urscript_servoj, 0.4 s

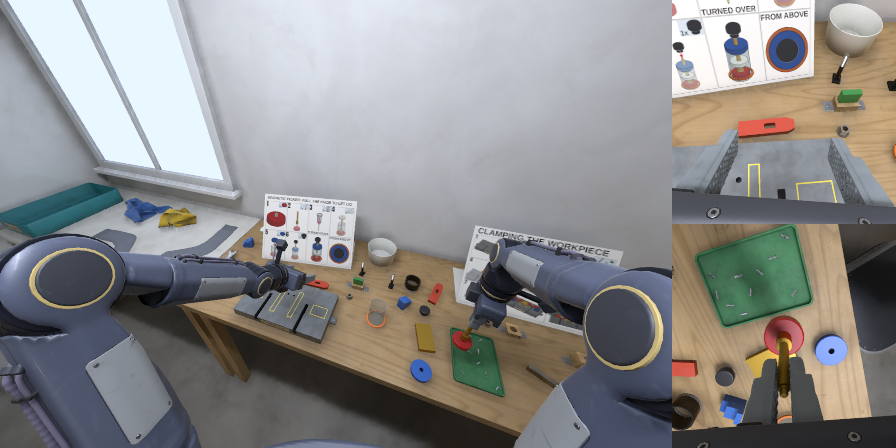R joints -44 20 -67 105 0 60 96, 401 -324 215, 0 0 -100, -90 44 0, 9. L joints 1 22 3 117 -33 -5 2, 548 152 197, 70 -31 -65, -40 -92 1, 74. Torso joints 569. Base. Camera 60 5 749, 81 6 -58, 7 -100 0
servoj([-0.7722, 0.3565, -1.1614, 1.8248, -0.0007, 1.0458, 1.6838]) # right
rq_move(234) # right
servoj([0.0225, 0.3897, 0.0452, 2.0484, -0.5706, -0.0855, 0.0429]) # left
rq_move(83) # left
set_torso([0.569])
set_base([0.000, 0.000, 0.0000])

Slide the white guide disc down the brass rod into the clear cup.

servoj([-0.7472, 0.3514, -1.1532, 1.8067, -0.0028, 1.0627, 1.6424]) # right
rq_move(254) # right
servoj([-0.0614, 0.3696, -0.0975, 1.8177, -0.4768, 0.1071, 0.1099]) # left
set_base([0.000, 0.000, 0.0004])
